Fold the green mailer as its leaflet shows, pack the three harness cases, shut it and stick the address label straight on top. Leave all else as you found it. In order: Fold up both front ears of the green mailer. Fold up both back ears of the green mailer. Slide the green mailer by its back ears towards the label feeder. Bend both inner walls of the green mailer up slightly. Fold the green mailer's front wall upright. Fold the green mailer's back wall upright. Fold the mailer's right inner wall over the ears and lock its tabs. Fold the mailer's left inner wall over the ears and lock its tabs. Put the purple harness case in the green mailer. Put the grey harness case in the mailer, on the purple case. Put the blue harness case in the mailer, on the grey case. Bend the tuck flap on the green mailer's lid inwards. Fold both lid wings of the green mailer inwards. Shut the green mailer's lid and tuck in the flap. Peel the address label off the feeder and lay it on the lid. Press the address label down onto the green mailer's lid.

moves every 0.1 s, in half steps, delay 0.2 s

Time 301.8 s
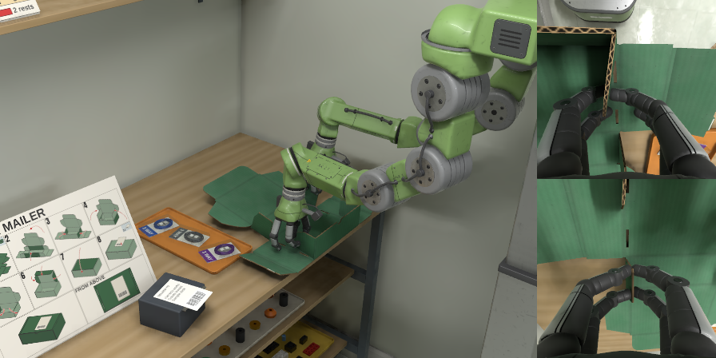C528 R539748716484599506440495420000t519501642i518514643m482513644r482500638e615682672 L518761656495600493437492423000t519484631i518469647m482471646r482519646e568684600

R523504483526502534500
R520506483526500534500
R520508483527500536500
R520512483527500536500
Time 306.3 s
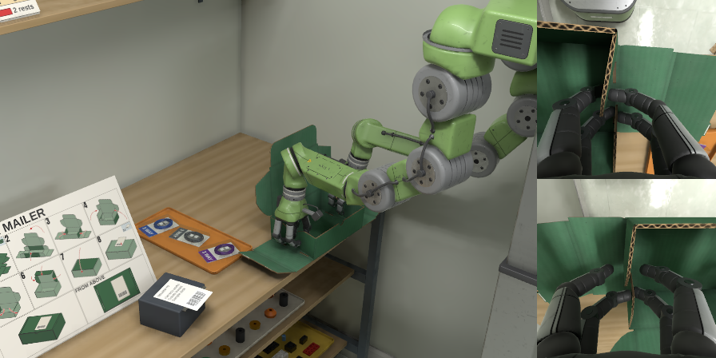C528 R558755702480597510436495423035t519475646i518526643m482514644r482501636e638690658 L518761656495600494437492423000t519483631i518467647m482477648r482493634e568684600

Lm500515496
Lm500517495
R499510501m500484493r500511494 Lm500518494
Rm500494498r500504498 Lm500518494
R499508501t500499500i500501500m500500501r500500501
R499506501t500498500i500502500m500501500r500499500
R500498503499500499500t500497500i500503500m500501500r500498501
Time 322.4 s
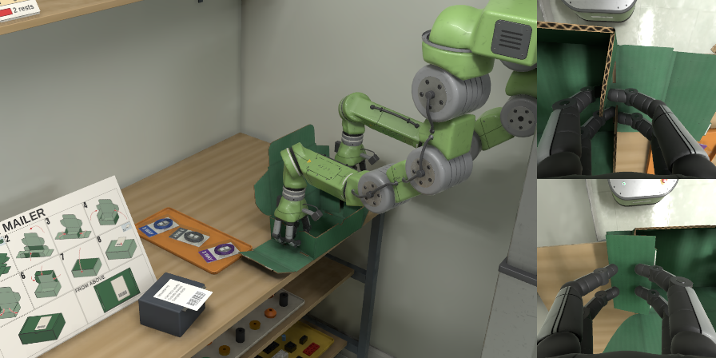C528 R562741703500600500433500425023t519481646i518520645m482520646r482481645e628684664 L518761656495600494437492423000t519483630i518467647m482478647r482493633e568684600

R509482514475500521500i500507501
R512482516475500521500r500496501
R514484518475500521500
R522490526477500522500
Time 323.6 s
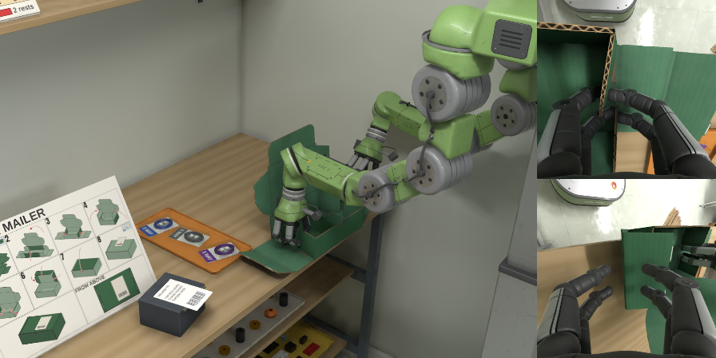C528 R568747711465584460444447437042t518471646i518529646m482529647r482471647e634685674 L518761656495600494437492423000t519482630i518467647m482478647r482493633e568684600

R469492463506500497500
R469492463507500495500
R472494466508500494500
R482496478
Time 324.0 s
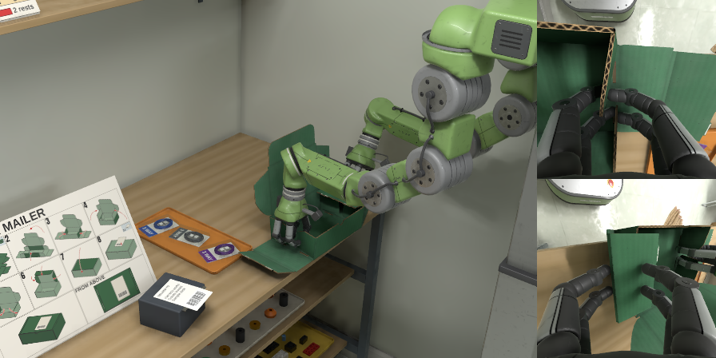C528 R562747703466586462443449436042t518471646i518529646m482529647r482471647e633686670 L518761656495600494437492423000t519483630i518467647m482478647r482493633e568684600

R494498492501500499500t501500500
hold
Rt501501500
Rt500500501i500498500m500497500
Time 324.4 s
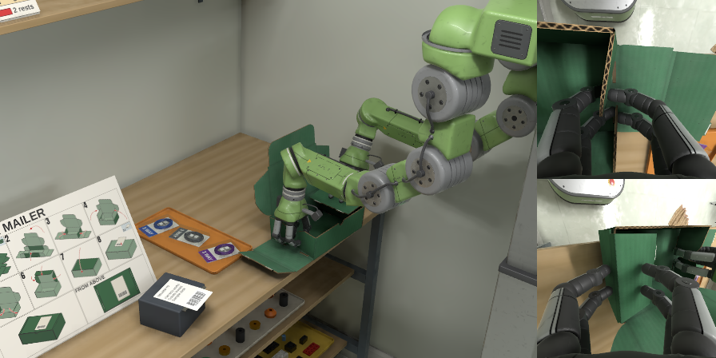C528 R558746698469588465442453434043t518470646i518529646m482529647r482471647e633686668 L518761656495600494437492423000t519483630i518467647m482478647r482493633e568684600

R500504500501500499500i500495500m500495500
R500506503t499500500
R502504504501500499500i500495500m500495500
R504504504i500495500m500501500
R503504503501500499500i500495500m500501500
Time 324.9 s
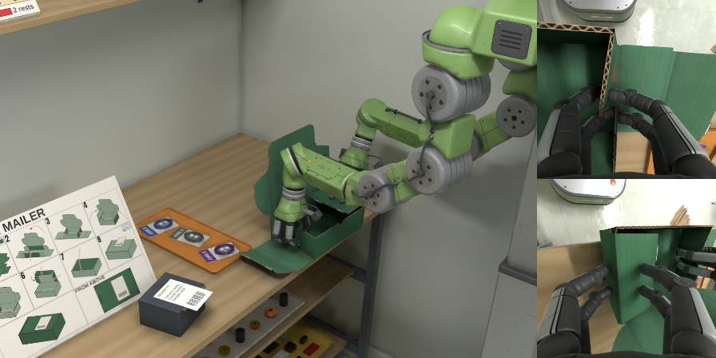C528 R558747699469589466441454433039t519470647i518525646m482525647r482471647e633686668 L518761656495600494437492423000t519482630i518467647m482478647r482493633e568684600

R503504503503500497500t500507499i500492498m500491498r500509498
R503504503504500496500t500507498m500489497r500510497
R501504501507500493500t500507499i500493498r500510498
R501504501512500490500t500505499i500494499m500494499r500508499
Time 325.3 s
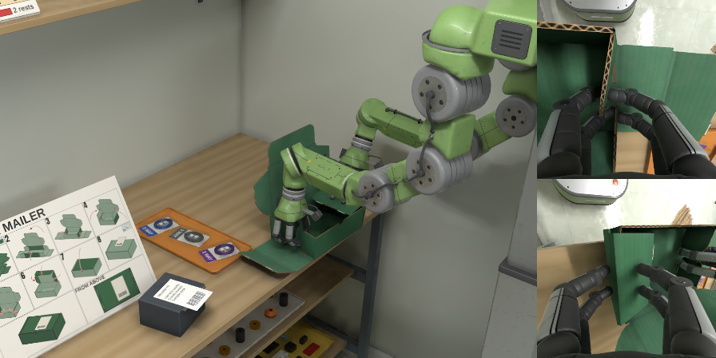C528 R559747700471590467441456433034t518471647i518521646m482524646r482472647e632686668 L518761656495600494437492423000t519483630i518467647m482478647r482493633e568684600

R501504501518500486500i500494499m500494499
R500504500518500484500
R500506500519500482500i500494498
R501510501523500481500
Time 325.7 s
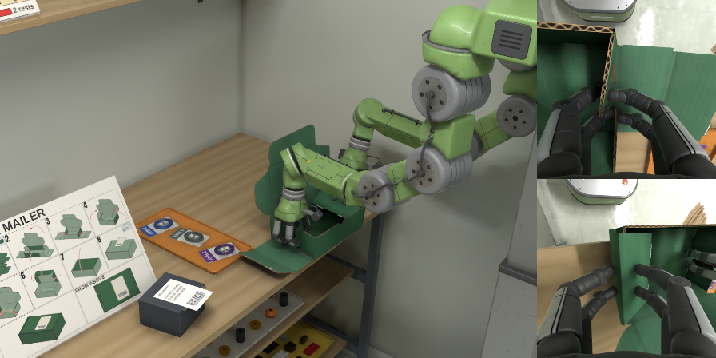C528 R559748700477594475438466430025t518478646i518519646m482518646r482479646e632686667 L518761656495600494437493423000t519483630i518467647m482478647r482493633e568684600

R501510501523500481500
R503510500519500482500r500502499
R503508500513500485500
R504506501508500491500
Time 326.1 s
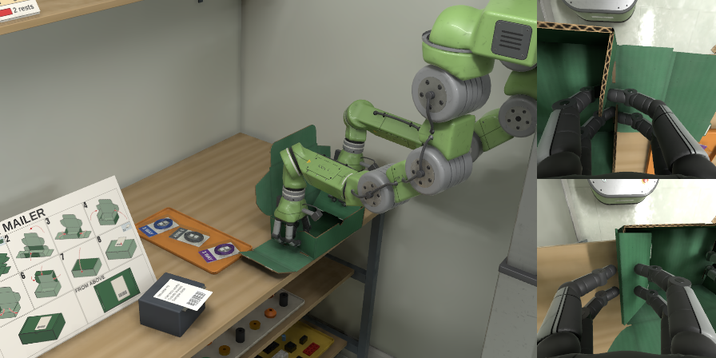C528 R559748700490599490435485426023t518479645i518518646m482518646r482482645e629685665 L518761656496600494437493423000t519482630i518467647m482478647r482493633e568684600

hold
hold
hold
R501504499497500500500i500496499m500496499r500499500
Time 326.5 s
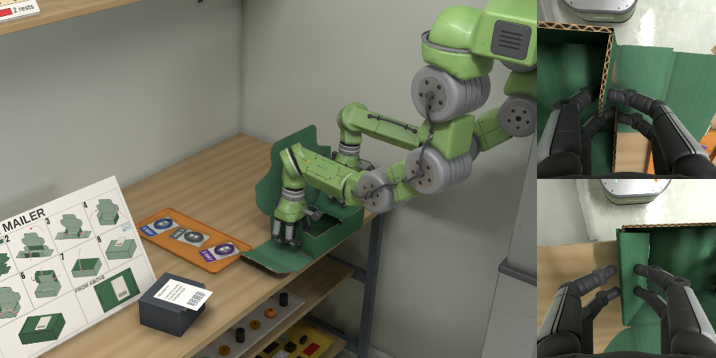C528 R559749700496600496434494425023t518479645i518518645m482518646r482483645e628685664 L518761656496600494437493423000t519482630i518467647m482478647r482493633e568684600

R500504497494500503500t500497501i500502500m500501500r500495501
R500502497492500506500t500493501i500509501m500509501r500491502
R500498497492500506500t500492501i500512501m500512501r500490501
R497496497493500507500i500511501m500512501r500493501
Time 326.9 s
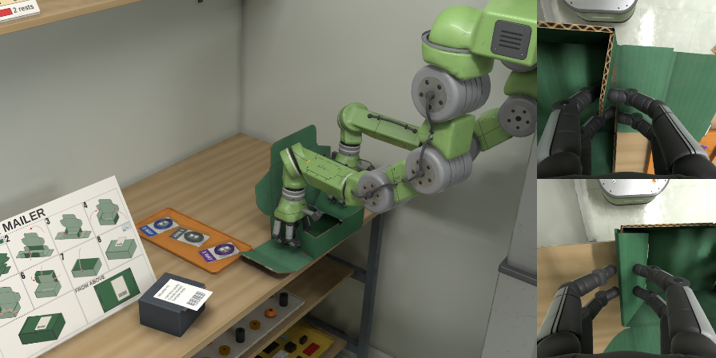C528 R558749700494600494434492425022t518479645i518517645m482517645r482481645e628685664 L518761656496600494437493423000t519483630i518467647m482478647r482493633e568684600

R497494497493500507500i500506501m500509501
R497494497492500506500m500506500
R497492497490500508500m500501500
R499488499484500515500m500498500
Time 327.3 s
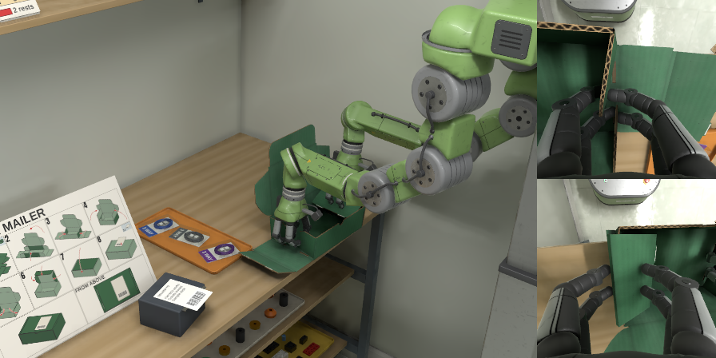C528 R558748699489599489435484426042t518471646i518529646m482529647r482471646e629685665 L518761656495600494437493423000t519483630i518467647m482478647r482493633e568684600

R500482500477500519500t500501500i500498500m500498500r500502500
R500488500485500513500t500505499i500492498m500493499r500508498
R500496500t500509498i500487497m500488497r500514497
R500500500499500501500
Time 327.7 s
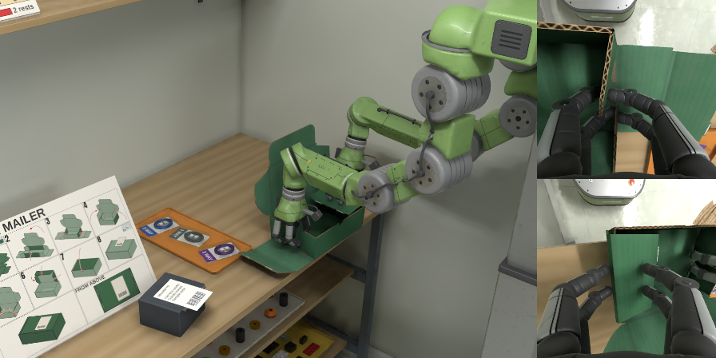C528 R557745698479595477437469429043t518470647i518529647m482530647r482470647e631685666 L518761656495600494437493423000t519482630i518467647m482478647r482493633e568684600

Rt500506499m500494499r500508498
Ri500498500m500499500r500505499
Rt500501500i500501501m500501501r500503500
Ri500501500m500501500r500501500
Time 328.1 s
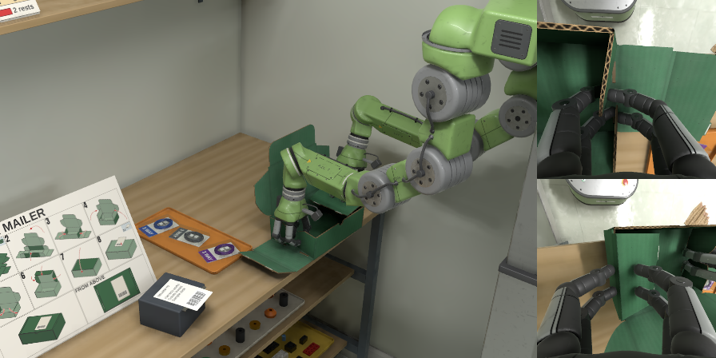C528 R557745699477594475438466430024t518477645i518517644m482519644r482478645e632685666 L518761656495600494437492423000t519482630i518467647m482478647r482493633e568684600

Rt500499500i500501500r500499500
Rt500498500i500502500m500501500r500499500
Rt500498500i500503500m500502500r500498500
Rt500497500i500503500m500503500r500498500
Rt500496500i500504500m500504500r500497500
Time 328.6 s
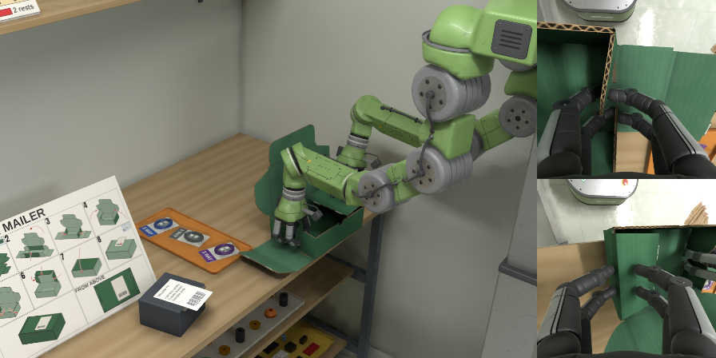C528 R557745698477594475438466430027t518476646i518518644m482520644r482476646e632685666 L518761656495600494437492423000t519483630i518467647m482478647r482493633e568684600

Rr500497500
Rr500498499
Rr500499499
Rt500501500
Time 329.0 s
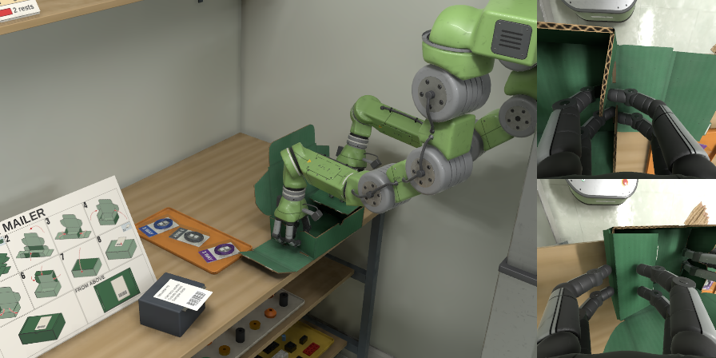C528 R557745698477594475438466430035t518471646i518522645m482524645r482472646e631685666 L518761656495600494437492423000t519483630i518467647m482478647r482493633e568684600

hold
hold
Ri500490501m500492502
Ri500482494m500482494
Ri500482493m500482493
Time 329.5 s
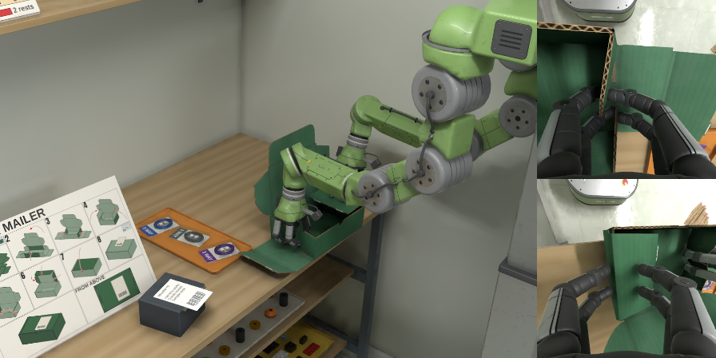C528 R557745698477594475438466430036t518471646i518523645m482524645r482471645e631685666 L518761656495600494437493423000t519482630i518467647m482478647r482493633e568684600

Ri500482492m500482492
Ri500484491m500486494
Ri500485491m500487495
Ri500486490m500490495
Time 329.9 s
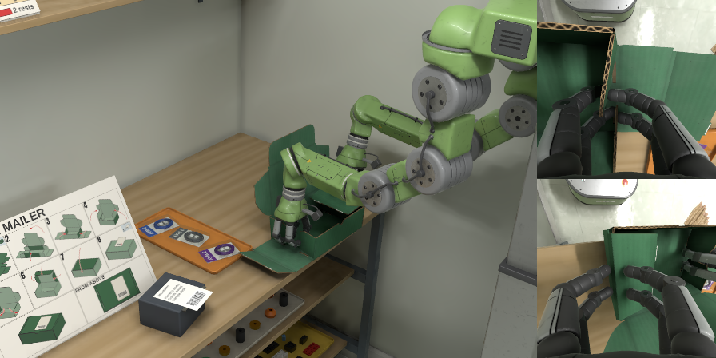C528 R557745698477594475438466430016t518471646i518503638m482504638r482471645e631685666 L518761656495600494437492423000t519483630i518467647m482478647r482493633e568684600

Ri500491495m500489495
Ri500499501m500488493
Ri500503503m500488493
Ri500504503m500496497
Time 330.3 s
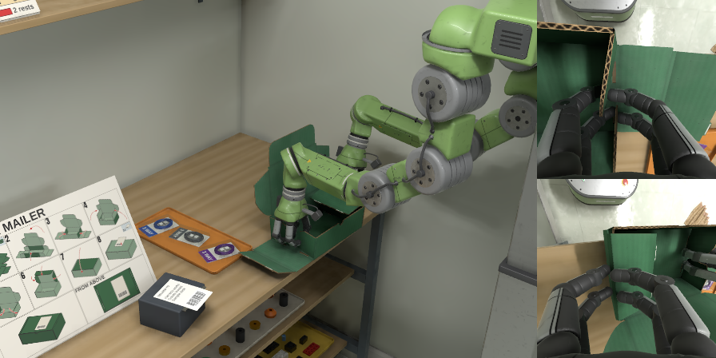C528 R557745698477594475438466429001t518471646i518487629m482492633r482471645e631685666 L518761656495600494437492423000t519483630i518467647m482478647r482493633e568684600

Ri500503502m500504502
Rm500507504
Rm500506504
R499500499i500501501
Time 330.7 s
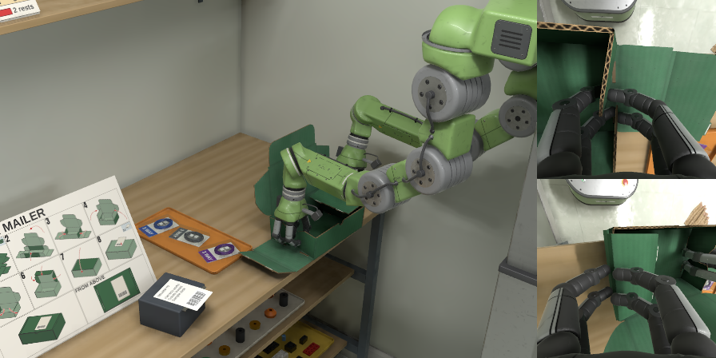C528 R557745698477594475438466429005t518471646i518491632m482487630r482471645e632685666 L518761656495600494437493423000t519482630i518467647m482478647r482493633e568684600

Ri500501502
Ri500502503
Ri500502504
R499500499
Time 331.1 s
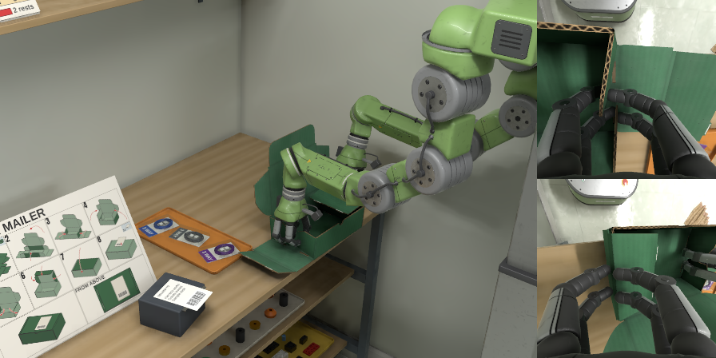C528 R557745698477594475438466430004t518471646i518491632m482491632r482471645e631685666 L518761656495600494437493423000t519483630i518467647m482478647r482493633e568684600

hold
R499508499i500503502
R499522499i500503501
R500532497i500504501
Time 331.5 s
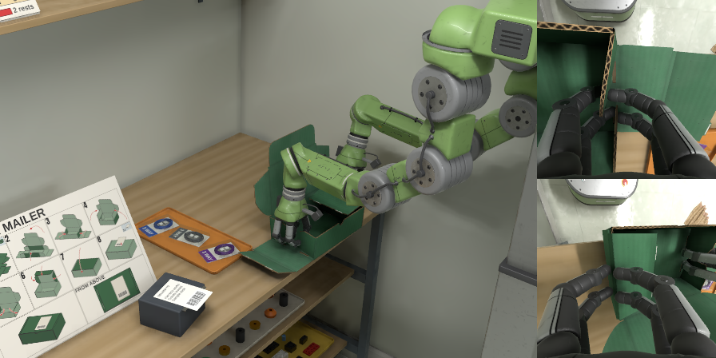C528 R557745698477594475438466430004t518471646i518491634m482491633r482471645e631685666 L518761656495600494437492423000t519483630i518467647m482478647r482493633e568684600

R498540496i500505503m500501501
R498544496499500499500i500506505m500502503
Ri500504506m500501505
Ri500500504m500497503
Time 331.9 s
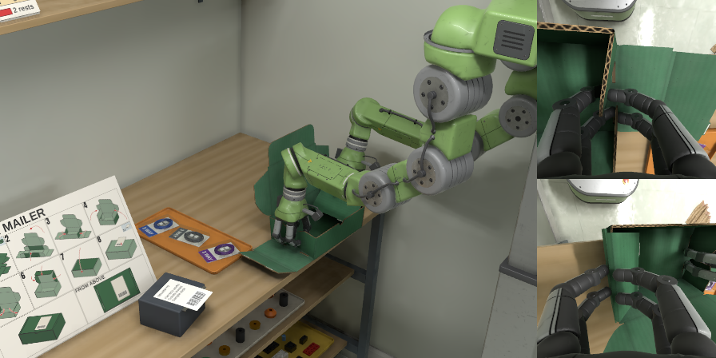C528 R556747698477594476438466429007t518469646i518492629m482492630r482469645e631685666 L518761656495600495437492423000t519482630i518467647m482478647r482493633e568684600

Ri500497502m500494501
hold
R504528501t500489501i500511513m500511512r500517497
R506518503t500504499i500498506m500497505r500536488
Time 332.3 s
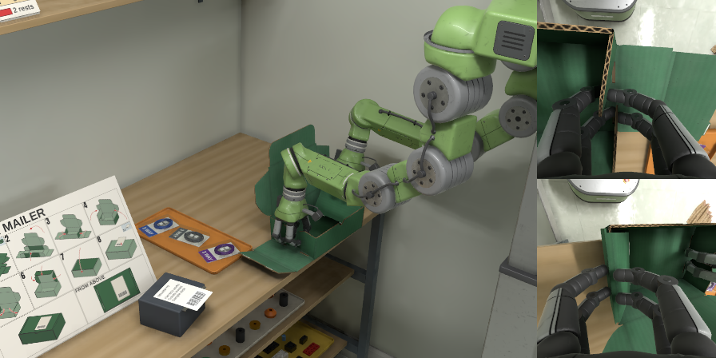C528 R556747697477594477438467429008t518468646i518492629m482492630r482468645e631685666 L518761656495600495437493423000t519482630i518466647m482478647r482493633e568684600

R506508503t500518495i500486496m500486495r500549476
R504500501t500522495i500483491m500482490
R503498500t500512497i500482488m500481487r500542477
Ri500481486m500480485
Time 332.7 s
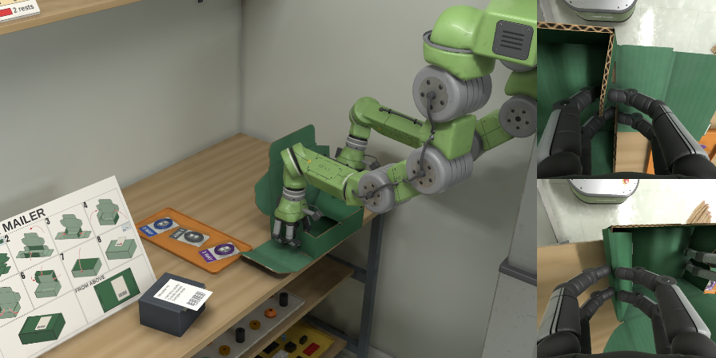C528 R557746698477594476437467429004t518474645i518494636m482494636r482476645e631685666 L518761656495600494437492423000t519483630i518467647m482478647r482493633e568684600

Rt500506498i500483488m500482487r500537481
Rt500499500i500490494m500489493r500529487
R501504499499498501500t500491501i500498499m500497499r500521492
R501504499496498504500t500484502i500506504m500505504r500511497
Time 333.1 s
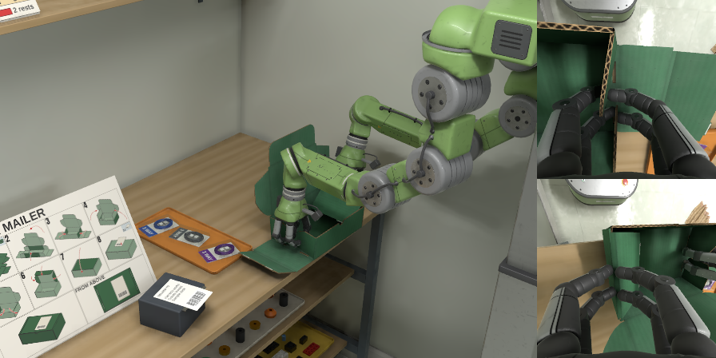C528 R557745698477594475437466430003t518475645i518493636m482494637r482477645e631685666 L518761656495600494437493423000t519483630i518467647m482478647r482493633e568684600

R503506500495500506500t500481502i500511506m500510506r500505499
R501506499493500505500t500505500i500540510m500539510r500495502
R500508497493500505500t500511499i500547509m500546509r500492502
R497508494493500505500i500546507m500546507
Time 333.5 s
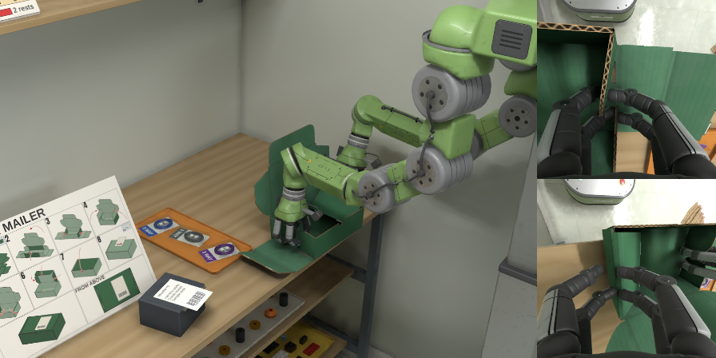C528 R557745699475593472438462431023t518458647i518496638m482497638r482478645e632685667 L518761656495600494437492423000t519482630i518467647m482478647r482493633e568684600

R499502499495500506500i500512501m500512501r500495501
R501500501496500504500i500495499m500495499r500498500
R501500501496500504500i500489500m500490500
R501502501495500506500r500501500
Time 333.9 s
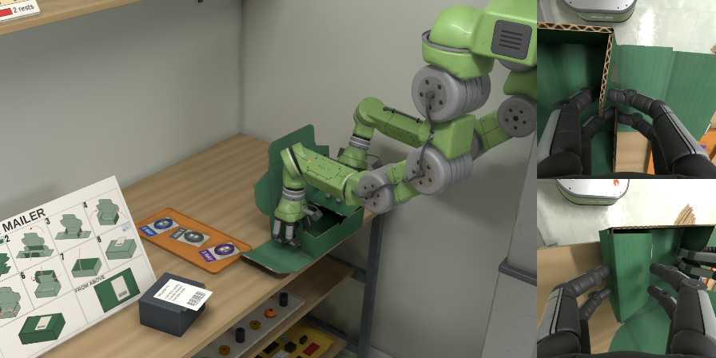C528 R557746698471590468440457433053t518470646i518539647m482538647r482469647e632685667 L518761656495600494437493423000t519482630i518467647m482478647r482493633e568684600

Rt501502500i500496500m500497500r500502499
hold
R500500500499500501500 L504518493
Rr500501500
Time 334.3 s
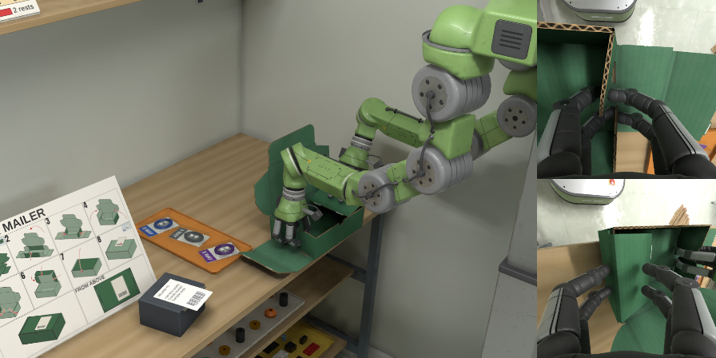C528 R557746698469589466441454434043t518470646i518530647m482530647r482470647e633685668 L518761656495600494437492423000t519483630i518467647m482478647r482493633e568684600

hold
R500502500501500499500t499500500i500495500m500495500r500505500
R500506500503500497500
R501506501i500495500m500495500r500500501
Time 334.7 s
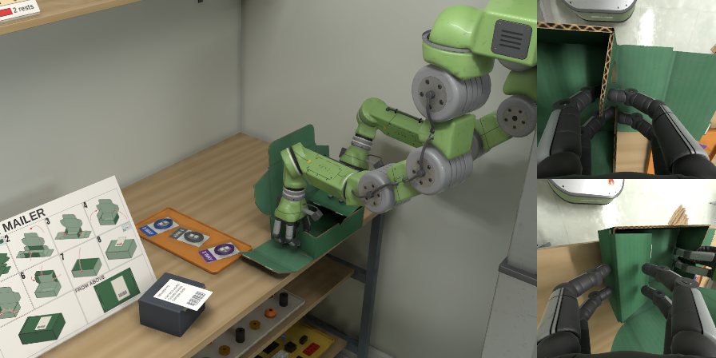C528 R558746699468588465441453434042t519471646i518529647m482530647r482471646e633685668 L518761656495600494437493423000t519483630i518467647m482478647r482493633e568684600

R503504503i500495500m500495500r500498500
R503504503501500499500i500495500m500495500r500498500
R502504504i500495500m500495500
R500504503504500496500i500501500m500495500
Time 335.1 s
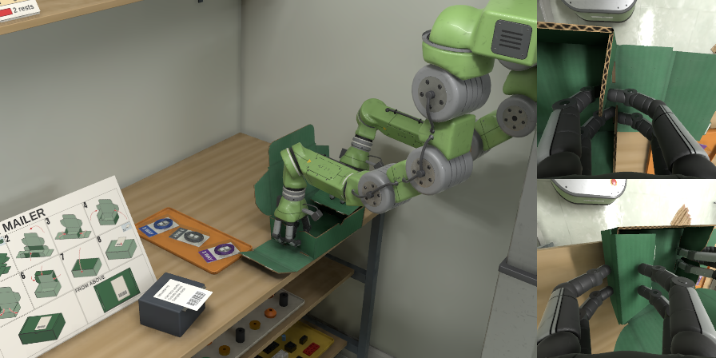C528 R558747699470589466441455433036t518471646i518523647m482523647r482471647e633686668 L518761656495600494437493423000t519482630i518467647m482478647r482493633e568684600

R501504501505500494500m500495500
R501502501510500492500t501506499i500491497m500492497r500509498
R501504501514500488500i500489497m500491497
R501506501516500485500r500508498
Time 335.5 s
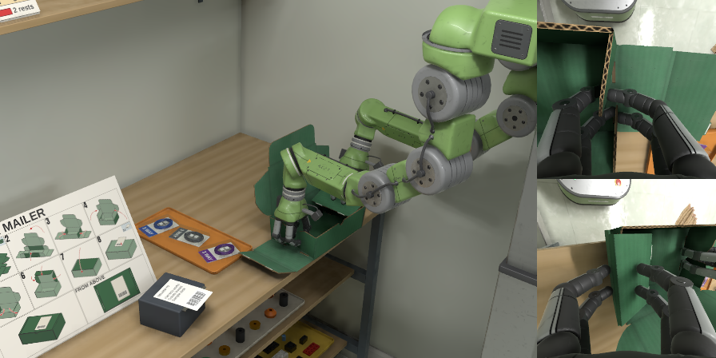C528 R559748700473591469439459432035t518471646i518522647m482520647r482471647e632685668 L518761656495600494437493423000t519482630i518467647m482478647r482493633e568684600

R501508501519500482500t500503499
R501508501522500479500
R501510501522500479500
R503512503520500481500
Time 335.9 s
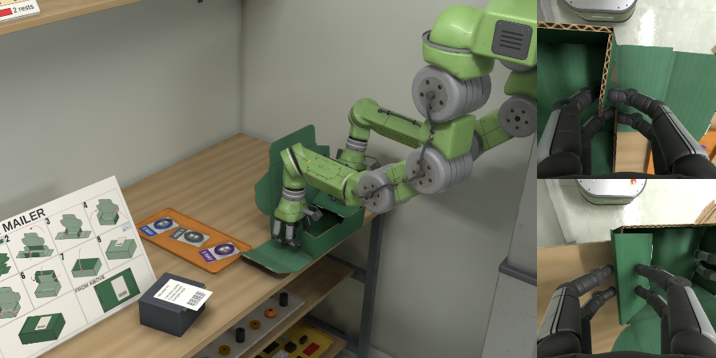C528 R558748700483597481436475428027t519476646i518519646m482520647r482477645e631685666 L518761656495600495437493423000t519483630i518467647m482478647r482493633e568684600

R503512503518500484500
R504508501514500488500r500501500
R504506501
hold
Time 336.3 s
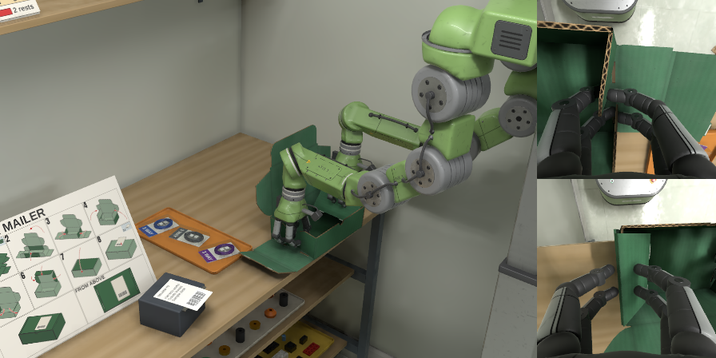C528 R558749700494600494434492425025t519477645i518517646m482518646r482480645e628684665 L518761656496600494437493423000t519482630i518466647m482478647r482493633e568684600

hold
hold
hold
hold
hold
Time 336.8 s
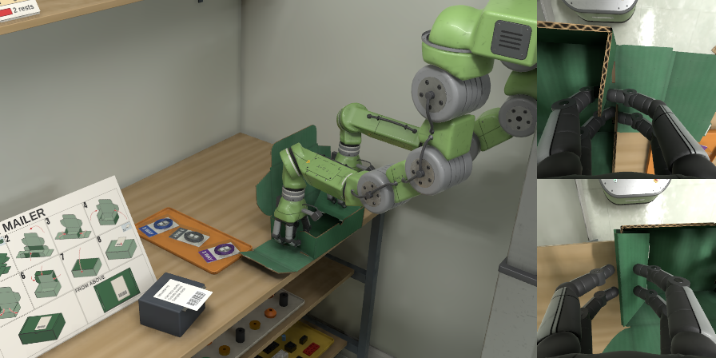C528 R558749700496600496434494425024t519477645i518517646m482517646r482480645e628684664 L518761656496600494437493423000t519481629i518466647m482478647r482493633e568684600

hold
hold
hold
hold
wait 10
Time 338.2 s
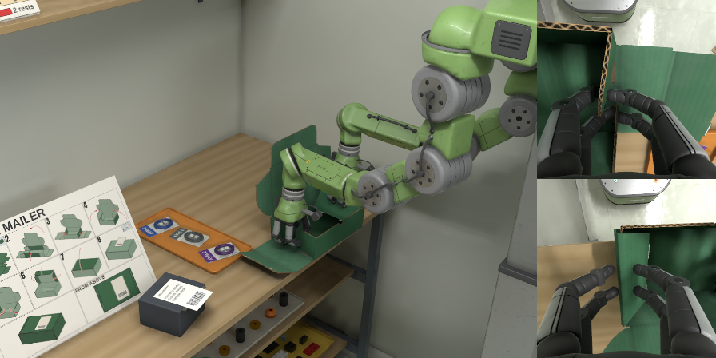C528 R558749700496600496434494425024t519477645i518517646m482517646r482480645e628684664 L518761656496600494437493423000t519482629i518466647m482478647r482493633e568684600

hold
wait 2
R500504497
R494504492
R495504493
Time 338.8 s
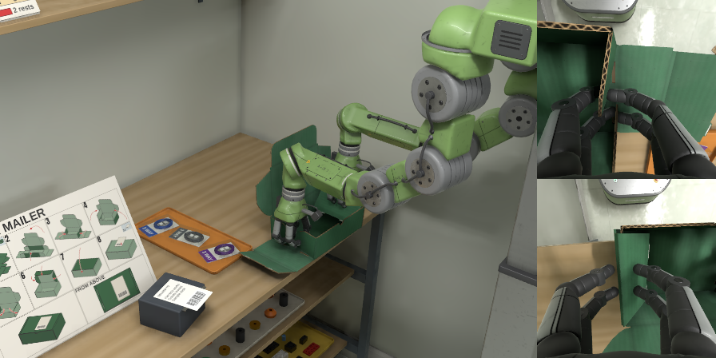C528 R558749700496600496434494425024t519477645i518517645m482517646r482480645e628684664 L518761656496600494437493423000t519482629i518466647m482478647r482493633e568684600

Rr500502500
Rt500505500i500493499m500493498r500507499
R501502501t500506499i500492498m500491497r500509498
Rt500507499i500491498m500490497r500511498
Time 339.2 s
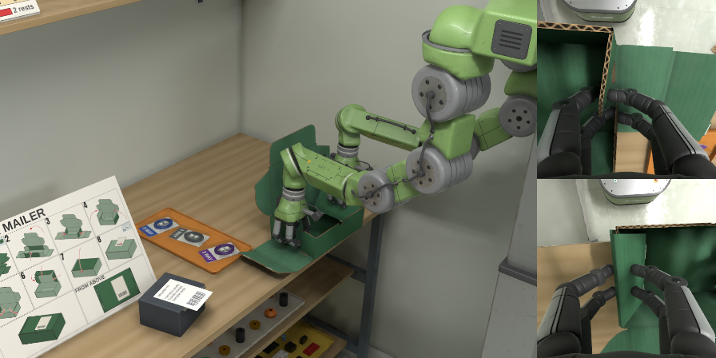C528 R558749699496600496434495425020t519477645i518513644m482513645r482478645e627684664 L518761656495600494437493423000t519482630i518466647m482478647r482493633e568684600

R503502503t500507498i500490497m500490497r500512497
R503500503t500507498i500490496m500490496r500512496
R503500503t500507498i500489495m500490496r500512496
Rt500506498i500489495m500489495r500511496
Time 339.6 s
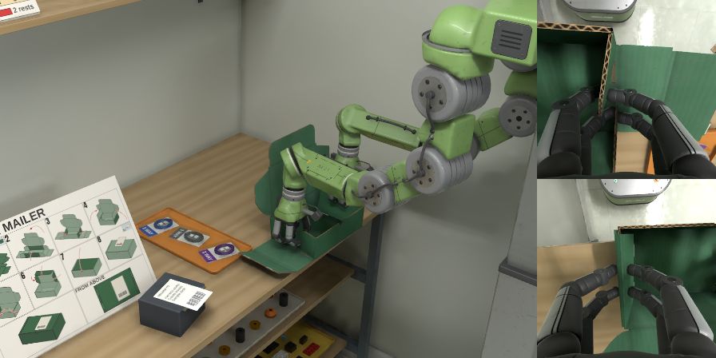C528 R558750699496600496434495425009t519483645i518507644m482508644r482483645e627684664 L518761656495600494437493423000t519482630i518466647m482478647r482493633e568684600

Rt500506498i500488494m500488494r500512496
Rt500506498i500487493m500487494r500512496
Rt500507497i500486492m500486493r500513495
Rt500508497i500484491m500485492r500515494
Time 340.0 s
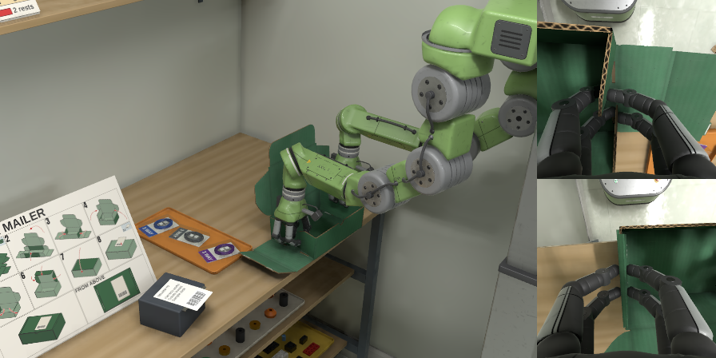C528 R558750699496600496434495425005t519485644i518506644m482507644r482486644e627685664 L518761656495600494437493423000t519482629i518466647m482478647r482493633e568684600

Ri500483491m500484492r500516494
Rt500509496i500482490m500483490r500517493
R501496501t500510496i500481489m500482490r500518492
Rt500511495i500480488m500481489r500519491
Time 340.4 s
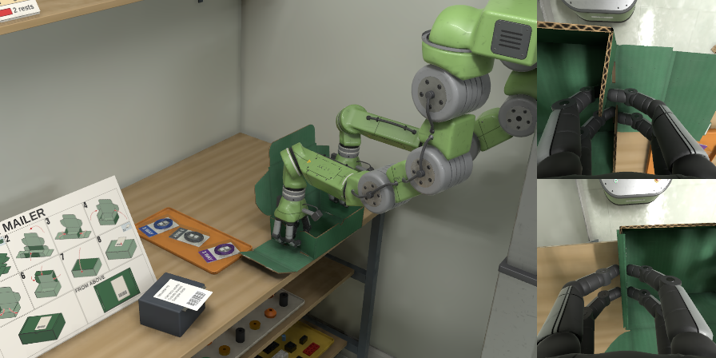C528 R558750699496600496434495425004t519485644i518506644m482506644r482486644e627685664 L518761656495600494437493423000t519482630i518467647m482478647r482493633e568684600

Ri500479487m500479488r500520491
Rt500512494i500478486m500478487r500521490
Ri500477485m500477486
R501502501t500513494i500476484m500476485r500522489
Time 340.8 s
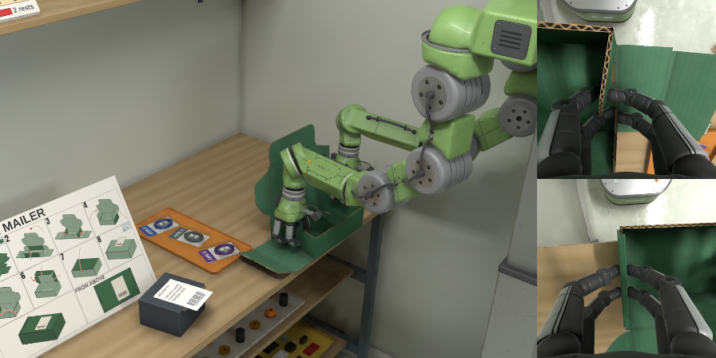C528 R558750700496600496434495425004t519486644i518506644m482506644r482487644e627685664 L518761656496600494437493423000t519482630i518466647m482478647r482493633e568684600

R501512501501500499500i500475484m500475485r500523489
R501520501503500497500t500514493i500474483m500474483r500524487
R504530501504500496500t500515493i500473482r500525487
R504540501503500494500t500516492i500474483m500473482r500527486
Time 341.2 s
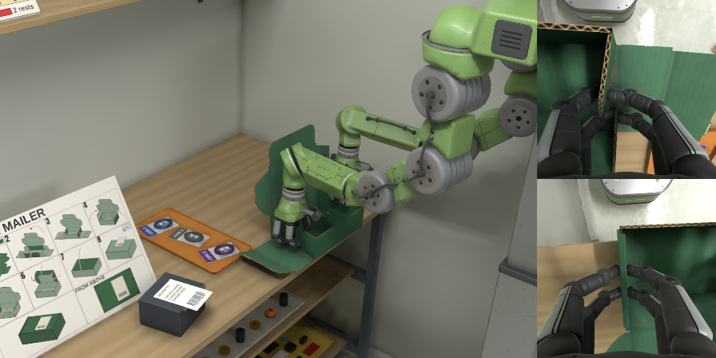C528 R558750700497600498434496425003t519486643i518505643m482506643r482487643e627685664 L518761656495600495437493423000t519482629i518466647m482478647r482493633e568684600

R506548503501500496500t500517492i500473483m500472482r500527486
R506552503i500472482m500472482r500528485
R506552503498500496500t500518492m500471482r500529485
Rt500519491i500471482m500470481r500530484
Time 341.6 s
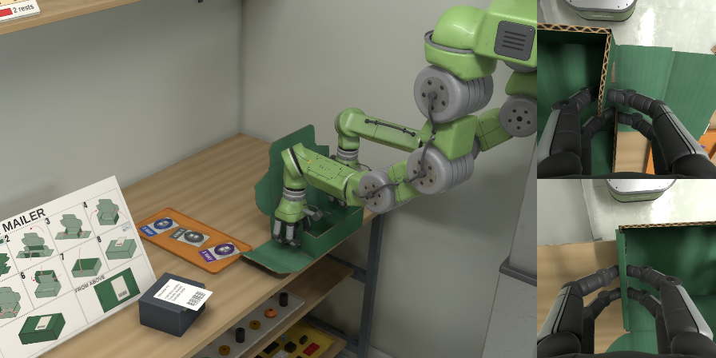C528 R558751700498600501434499425002t519487642i518505641m482505642r482487642e626685664 L518761655495600495437493422000t519482629i518466647m482478647r482493633e568684600

R496506507497500500500 L496506507499500499500
Rt499521490i500470480m500469479r500532483
Rt500522489i500468478m500467477r500533481 L496504504
Rt500523487i500468477m500467476r500534479
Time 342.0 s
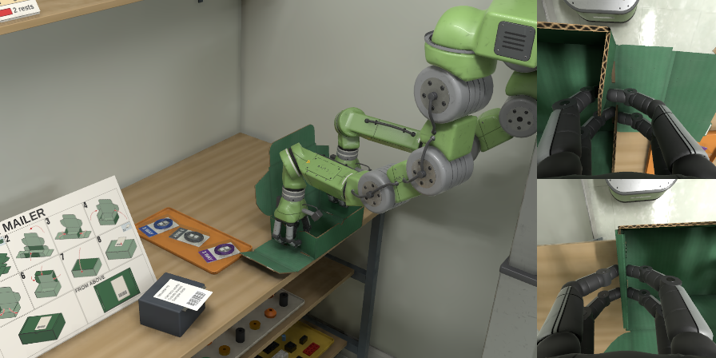C528 R558751700498600501434500425003t519486643i518504642m482505642r482487642e626685664 L518761656497600495437495422000t519482629i518466648m482478647r482493633e567684601

R503510497500500500500t500524487i500467476m500466475r500535479
R503512497t500516492i500477486m500476485r500525488
R503518497t500504498i500494497m500494497r500507498
R503522497t500499500i500501500m500501500r500500501
